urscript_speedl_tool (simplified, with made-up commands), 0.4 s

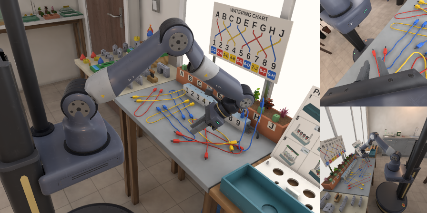R 140 636 865, -72 69 7, 11 1 99, 26. Base. Camera 1532, 1 53 85, 100 -1 0

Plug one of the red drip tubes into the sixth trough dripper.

speedl(in_tool([0.013, 0.000, 0.047, 0.02, 0.00, -0.04]), a=5)
rq_move(195)
set_base([0.000, 0.000, 0.000])
